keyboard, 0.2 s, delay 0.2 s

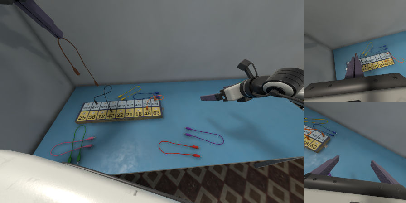R 322 361 381, -8 76 65, 93 -18 33, 128. L -351 110 438, 0 87 50, 100 1 -3, 2. Base. Head 14 48. Camera 589, 0 74 67, 100 0 0

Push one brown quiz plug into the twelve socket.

L> d23 f14 s44 k3 x2
